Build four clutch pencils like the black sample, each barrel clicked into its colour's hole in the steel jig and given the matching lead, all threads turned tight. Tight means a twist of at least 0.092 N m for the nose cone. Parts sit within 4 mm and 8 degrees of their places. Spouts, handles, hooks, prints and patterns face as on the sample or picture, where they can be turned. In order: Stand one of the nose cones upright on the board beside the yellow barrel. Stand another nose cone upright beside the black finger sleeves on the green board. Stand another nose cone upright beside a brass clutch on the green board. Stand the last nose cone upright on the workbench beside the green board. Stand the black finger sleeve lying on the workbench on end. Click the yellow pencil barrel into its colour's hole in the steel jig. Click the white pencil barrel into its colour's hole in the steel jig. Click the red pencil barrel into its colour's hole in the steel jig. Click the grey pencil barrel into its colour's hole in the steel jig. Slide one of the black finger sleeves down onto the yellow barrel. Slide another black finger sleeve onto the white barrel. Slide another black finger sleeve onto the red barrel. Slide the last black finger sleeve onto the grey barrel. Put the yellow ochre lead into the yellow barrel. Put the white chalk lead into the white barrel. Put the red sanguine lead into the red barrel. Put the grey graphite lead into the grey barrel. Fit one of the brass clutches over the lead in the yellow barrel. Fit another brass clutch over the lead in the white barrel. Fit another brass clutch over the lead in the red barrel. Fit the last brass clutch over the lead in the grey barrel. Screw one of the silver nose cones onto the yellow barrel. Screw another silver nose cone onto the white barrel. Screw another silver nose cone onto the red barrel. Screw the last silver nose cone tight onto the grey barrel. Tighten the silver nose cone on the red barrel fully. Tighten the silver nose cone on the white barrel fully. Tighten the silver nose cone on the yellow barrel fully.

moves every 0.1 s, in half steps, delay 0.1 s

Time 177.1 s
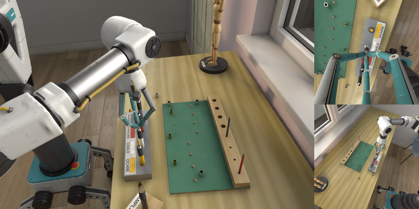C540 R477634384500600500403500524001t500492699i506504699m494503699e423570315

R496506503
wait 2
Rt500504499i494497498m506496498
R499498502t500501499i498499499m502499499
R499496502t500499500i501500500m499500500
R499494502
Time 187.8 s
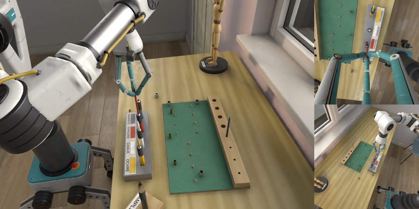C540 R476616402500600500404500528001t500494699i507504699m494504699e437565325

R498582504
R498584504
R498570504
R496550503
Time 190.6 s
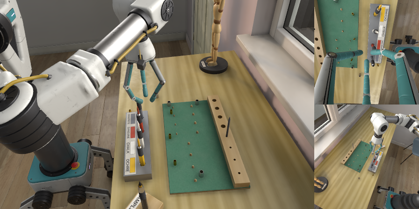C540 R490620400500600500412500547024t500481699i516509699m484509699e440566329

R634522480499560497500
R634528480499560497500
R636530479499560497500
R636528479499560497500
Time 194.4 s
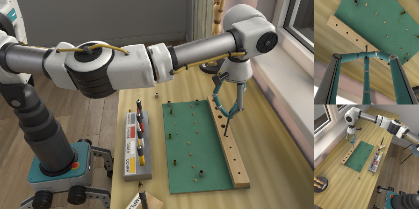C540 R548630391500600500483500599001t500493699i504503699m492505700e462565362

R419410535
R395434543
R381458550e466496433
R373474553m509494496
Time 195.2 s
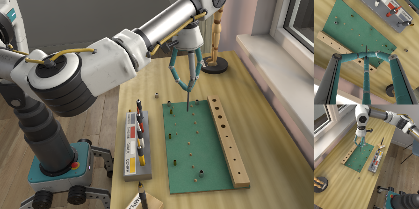C540 R512615406501600500483501599001t500493699i504503699m492504699e452563343

R371482556e480490473
R371482556e483480479
R375482553i491497497e486478482
R381484550
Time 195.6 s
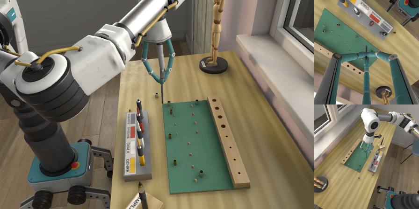C540 R492612415501600500483501599001t500493699i504503699m492504699e450560340

R400486543
R422488534
R447492523
hold
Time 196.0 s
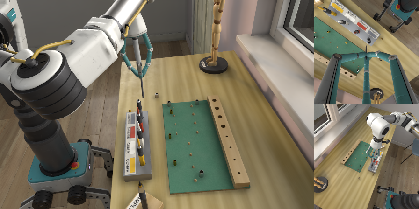C540 R477610421501600500483500599001t500493699i504503699m492504699e450559340

hold
hold
hold
R494498499
R493500497500498500500
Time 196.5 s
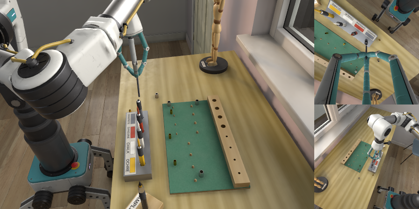C540 R476610421500600500483500599001t500493699i504503699m492504699e450559340

R491504496
R491508496
R493510497
R496512500
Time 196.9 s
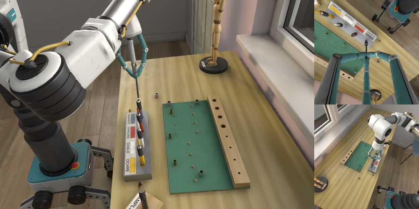C540 R475611420500600500482500598001t500493699i504503699m492504699e449560338

R497514501
R497514501
R497510501
hold
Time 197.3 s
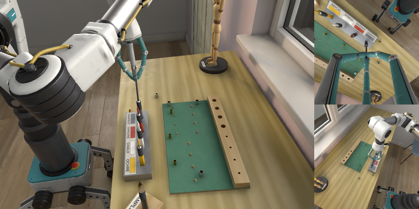C540 R475614420500600500482500598001t500493699i504503699m492504699e448561338

Ri492496497m510494496
hold
hold
R497516501
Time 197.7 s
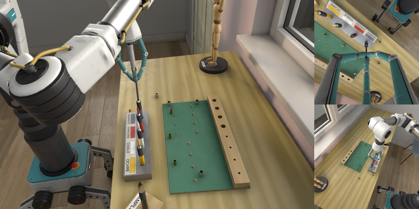C540 R475614420500600500482500598001t500493699i504503699m492504699e448561338

R497538501
R496566500
R494582499
R491584500
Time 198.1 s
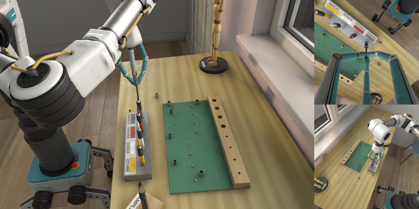C540 R475621420500600500482500598001t500493699i504503699m492504699e448565337

R493572501
R496552500
R497532501
R497516501
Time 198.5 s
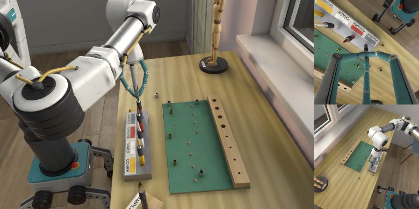C540 R474633420500600500482500598001t500493699i504503699m492504699e447570336

hold
Rt499505498i492496497m510494495
hold
hold
Rt500503499i496498498m505497498
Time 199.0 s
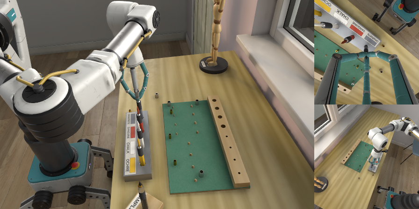C540 R474634420500600500482500598002t500492699i505503699m492505699e447570336

Rt500501500i500501500m500500501
Rt500499500i501501500m499501500
Rt500498500i501501500m499501500
Rt500497500i502501500m498501500
Rt500497500i502501500m498501500
Rt500493500i509505500m493504500
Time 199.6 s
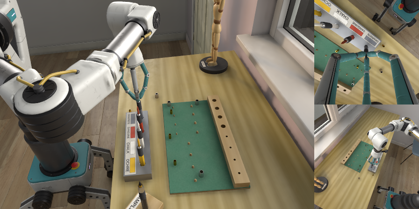C540 R474635419500600500482500598007t500489699i507504699m490506699e447570336

Rm495503500
Rt500495500
hold
hold
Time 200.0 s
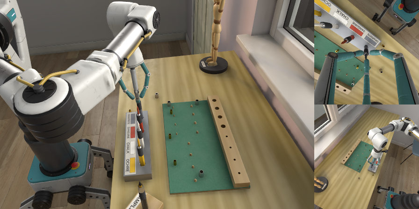C540 R474635419500600500482500598022t500483699i515509699m485509699e447570336

R497496501
R497486501t500498500i502501500m498501500
R497472501
R500450500e496476494
R506428496500496500500
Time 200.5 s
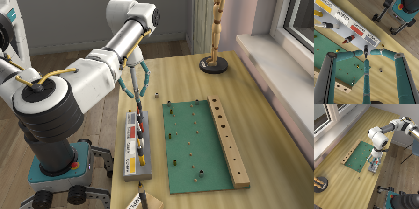C540 R474631419500600500482500598025t500481699i517510700m484510699e447569336

R525428481500486500500
R552450456500472500500
R575488436500460500500
R585520428500454500500
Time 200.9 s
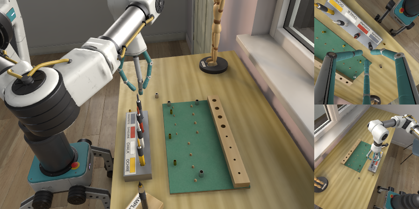C540 R481622414500600500470500595026t500481699i517510700m483510699e445565334

R585548429498456499500
R577568435499458497500
R567588443499464497500
R555602453499470497500
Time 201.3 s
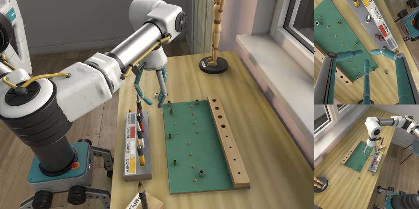C540 R495633403500600501448499585026t500481699i517510700m483510699e442569331

R541608466499478497500
R526604479499486497500
R512592488499492497500e497530501
R504572495e497522501
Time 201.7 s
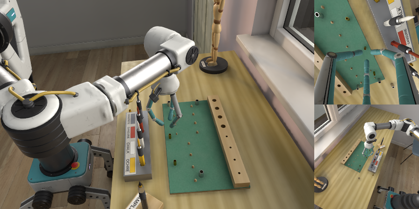C540 R500650398500600500440500580026t500481699i517510700m483510699e442575331

R501548498500498500500
hold
hold
hold
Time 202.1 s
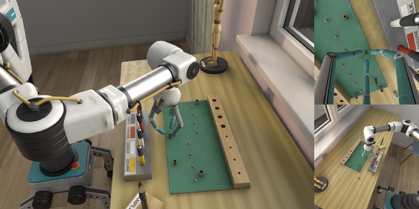C540 R501656397500600500439500579026t500481699i517510700m483510699e441577331

hold
R499508502t500502500i498498500m502499500
R499520502t500507500i493496500m506496500
R501528503t500501500i498499500m502499500
R502526501t500505499i493496498m507496498
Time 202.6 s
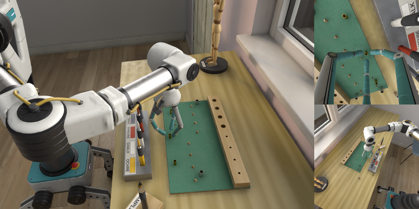C540 R501659397500600500439500579017t500485699i513507700m487508699e442578331

R502516501t500503500i497498500m502499500
R499508502i496498500m503498500
Rt500503501m502499501
Rt500502499i497498499m503498499
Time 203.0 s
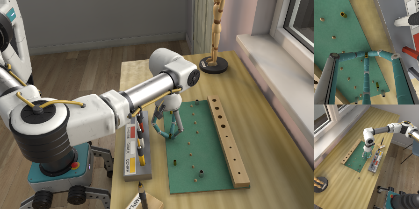C540 R501662397500600500439500579010t500488699i509505699m490506699e442579332

R497498501t500506498i492495497m508495497
Rt500506498i491495497m508495497
R497498501i492496497
hold
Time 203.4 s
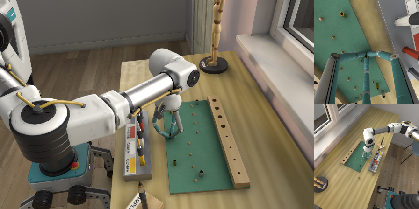C540 R501662397500600500439500579005t500490699i507504699m492505699e442579332

hold
R497480501
R497460501
R495430497
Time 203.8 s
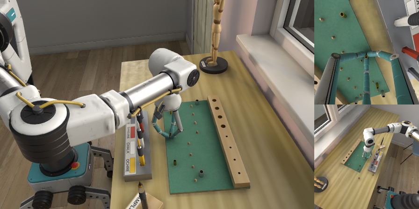C540 R501660397500600500439500579005t500490699i507504699m492505699e442578331

R490406493
R483388481
R471382468
R458388449
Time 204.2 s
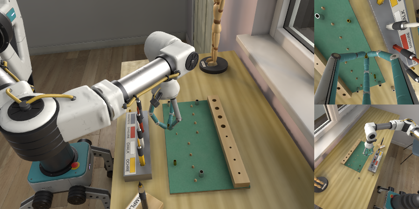C540 R499644394500600500439500579005t500490699i507504699m492505699e439572328

R444400431
R433420417
R427438407
R427454407
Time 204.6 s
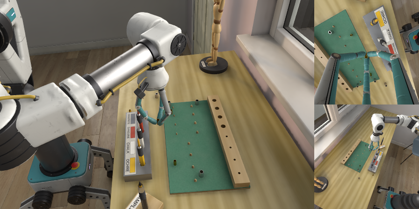C540 R490630382500600501439500579005t500490699i507504699m492505699e427567318

R430462414
R444472431
R457478451
R475486473
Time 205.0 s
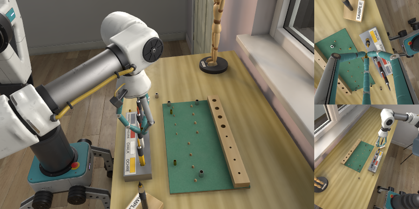C540 R480625369500600501439500579005t500490699i507504699m492505699e414565310

hold
R495496497
hold
R497498501498500499500
hold
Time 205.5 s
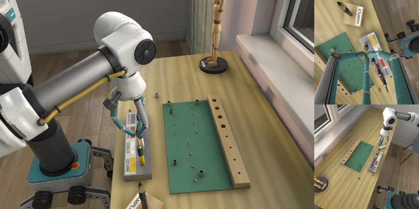C540 R478624367500600500439500579005t500490699i507504699m492505699e412565309

hold
hold
R496502500
R495508497
R495514497i493498497m507495497
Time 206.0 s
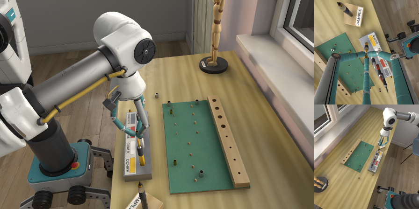C540 R478624367500600500439500579005t500490699i507504699m492505699e412565309

R496520498
R498526499
R497530501
R497534501
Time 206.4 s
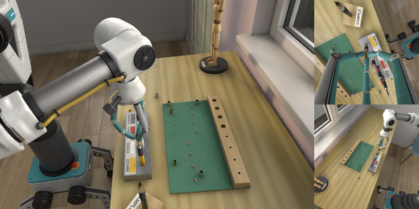C540 R478628366500600500439500579005t500490699i507505698m492504699e411566309

R497536501
R499532502i494496498
R499524502
R497514501
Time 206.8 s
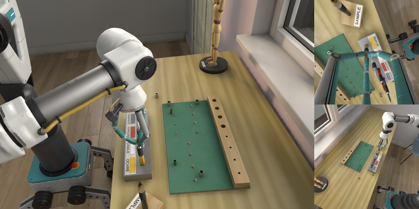C540 R478633366500600500439500579005t500490699i507504698m492504699e411567309

hold
hold
Rt500504499i495498499m505497498
R497500501t500501500i498499500m502499500
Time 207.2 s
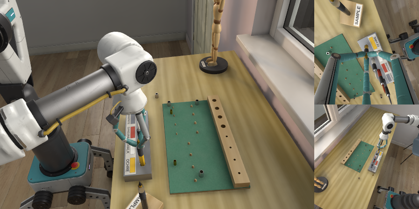C540 R478634366500600500439500579007t500490699i508504699m491505699e411567309

R497498501t500499500i501500500m499500500
R497494501
R499480502t500499500i501501500m499500500
R501460503t500499500i501501500m499501500
R507432503t500495500i504503500m496503500e511482505
R522418506t500493500i507504500m494504500
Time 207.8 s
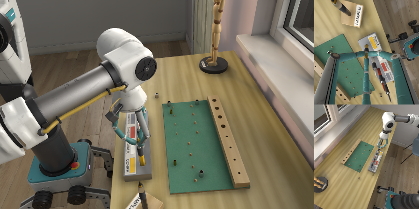C540 R478630366500600500439500579011t500487699i509505699m489506699e411566309

R554444508
R586488510i505503501
R603538511t500498501
R601572511m499501501
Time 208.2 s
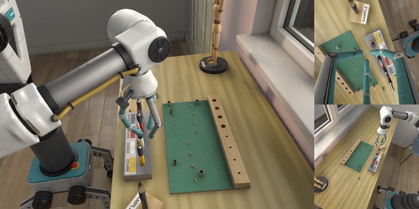C540 R490625367500600500439500579024t500481699i516509699m484509699e421565314

R580598509t500499500e553526534
R561612507e535528523
R539616506
R525610503
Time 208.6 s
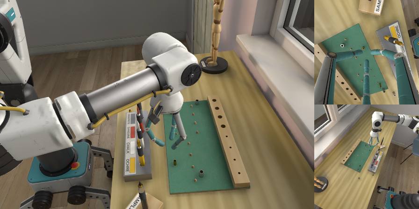C540 R502643369499600500439500579026t500480699i517510700m483510700e428570319

R512590503
R504568502
R499538502
hold
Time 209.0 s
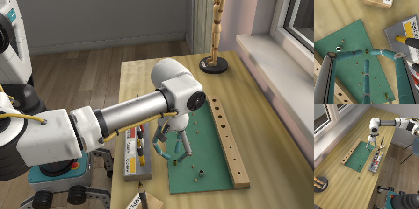C540 R504656369500600500439500579026t500480699i517510700m483510700e430574320

hold
hold
hold
R497510501t500504500i496497500m505497500
R497520501t500507500
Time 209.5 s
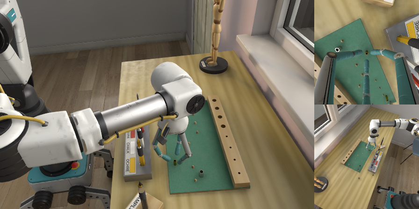C540 R504656369500600500439500579026t500481699i517510700m483510700e430574320

R497528501t500509500i496497500m505497500
R497526501t500504500i495498500m505497500
R497518501t500503500i495498500
Rt500503499i495497498m506497498
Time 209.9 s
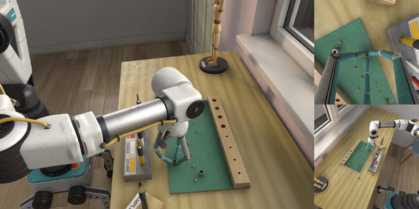C540 R504661369500600500439500579011t500489699i511506700m490506700e430576320

Rt500502500i498499500m501499500
Rt500503499i496497498m505497498
Rt500506498i492495497m509495497
hold
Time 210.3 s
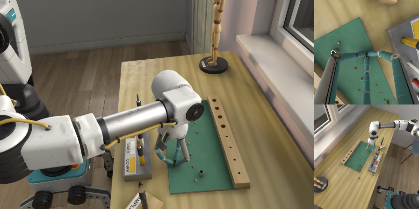C540 R504662369500600500439500579006t500490699i508505699m492505699e430576320

R499498502t500506498i492495497m508495497
hold
Rm507494497
hold
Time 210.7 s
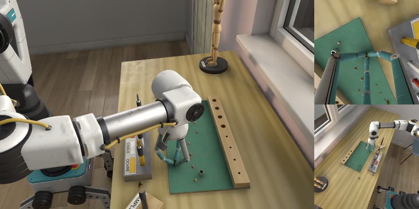C540 R504662369500600500439500579005t500490699i508505699m493505699e430576320

R497488501
R497474501
R496450503
R493426506
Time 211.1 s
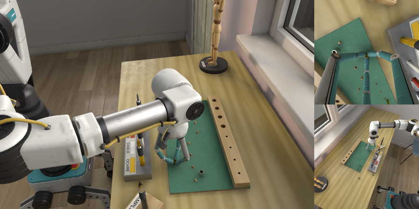C540 R504659368500600500439500579005t500490699i508505699m493504699e429575320

R487404509
R478388514
R466382521
R450386530
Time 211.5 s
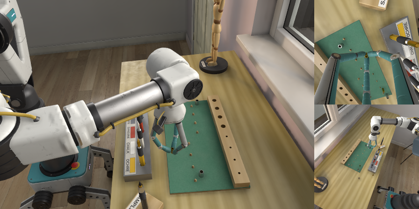C540 R501642370501600500439501579005t500490699i508505699m493504699e428571319

R434398542e484468488
R418416552
R410434555
R410450555
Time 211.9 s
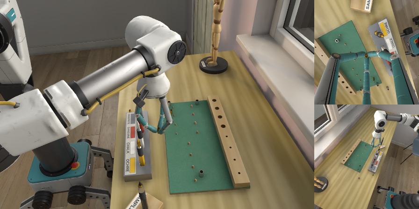C540 R489628378501600500439501579005t500490699i508505699m493504699e425566316

R422466547
R439482540
R459494525i494495498m506494497
R478498514
